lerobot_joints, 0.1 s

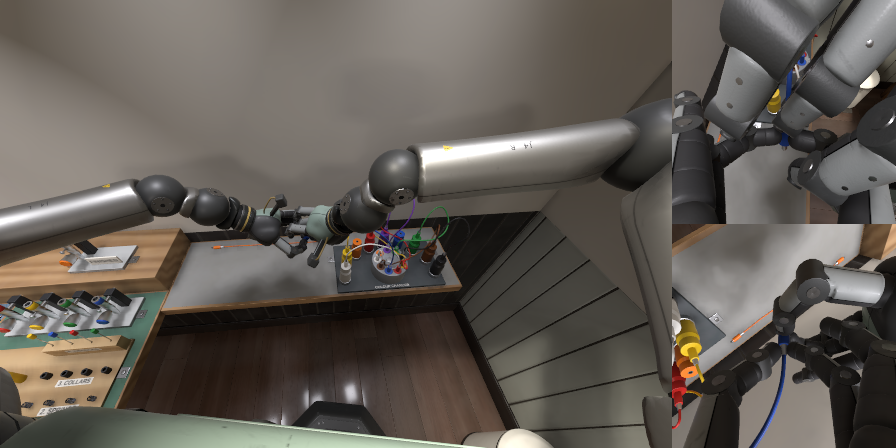R joints 106 21 -103 119 -49 -19 106, 504 102 1081, 40 50 -77, 5 82 56, 4, tips 0 -11 146, 23 41 147, 0 10 147, -23 41 147. L joints 86 68 -94 120 -35 14 158, 507 116 1056, 21 -76 -61, -97 -22 -5, 4, tips 0 13 129, 23 -84 143, 0 -9 131, -23 -78 145. Torso joints 784. Base. Camera 135 9 1511, 69 6 -72, 8 -100 0
{"right_j1.pos": 106.5, "right_j2.pos": 20.6, "right_j3.pos": -102.7, "right_j4.pos": 119.1, "right_j5.pos": -49.0, "right_j6.pos": -19.1, "right_j7.pos": 106.1, "right_grip.pos": 3, "right_thumb_x.pos": 0.0, "right_thumb_y.pos": -11.2, "right_thumb_z.pos": 145.8, "right_index_x.pos": 23.0, "right_index_y.pos": 41.3, "right_index_z.pos": 146.7, "right_middle_x.pos": 0.0, "right_middle_y.pos": 10.0, "right_middle_z.pos": 147.1, "right_ring_x.pos": -23.0, "right_ring_y.pos": 40.7, "right_ring_z.pos": 147.0, "left_j1.pos": 85.8, "left_j2.pos": 67.8, "left_j3.pos": -94.2, "left_j4.pos": 120.5, "left_j5.pos": -35.0, "left_j6.pos": 13.6, "left_j7.pos": 157.5, "left_grip.pos": 3, "left_thumb_x.pos": 0.0, "left_thumb_y.pos": 12.7, "left_thumb_z.pos": 129.2, "left_index_x.pos": 23.0, "left_index_y.pos": -83.7, "left_index_z.pos": 143.3, "left_middle_x.pos": 0.0, "left_middle_y.pos": -9.0, "left_middle_z.pos": 131.0, "left_ring_x.pos": -23.0, "left_ring_y.pos": -77.9, "left_ring_z.pos": 145.3, "t1.pos": 784.1, "forward.pos": 0.0, "left.pos": 0.0, "turn_left.pos": 0.0}

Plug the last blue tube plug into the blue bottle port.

{"right_j1.pos": 106.4, "right_j2.pos": 20.8, "right_j3.pos": -102.7, "right_j4.pos": 119.2, "right_j5.pos": -48.8, "right_j6.pos": -19.1, "right_j7.pos": 106.1, "right_grip.pos": 0, "right_thumb_x.pos": 0.0, "right_thumb_y.pos": -2.2, "right_thumb_z.pos": 143.7, "right_index_x.pos": 23.0, "right_index_y.pos": 41.3, "right_index_z.pos": 146.6, "right_middle_x.pos": 0.0, "right_middle_y.pos": 0.0, "right_middle_z.pos": 143.1, "right_ring_x.pos": -23.0, "right_ring_y.pos": 41.1, "right_ring_z.pos": 147.1, "left_j1.pos": 85.8, "left_j2.pos": 67.7, "left_j3.pos": -94.2, "left_j4.pos": 120.5, "left_j5.pos": -35.0, "left_j6.pos": 13.5, "left_j7.pos": 157.6, "left_grip.pos": 0, "left_thumb_x.pos": 0.0, "left_thumb_y.pos": -4.4, "left_thumb_z.pos": 117.7, "left_index_x.pos": 23.0, "left_index_y.pos": -87.7, "left_index_z.pos": 140.2, "left_middle_x.pos": 0.0, "left_middle_y.pos": 17.9, "left_middle_z.pos": 106.0, "left_ring_x.pos": -23.0, "left_ring_y.pos": -77.7, "left_ring_z.pos": 145.4, "t1.pos": 784.0, "forward.pos": 0.0, "left.pos": 0.0, "turn_left.pos": 0.0}
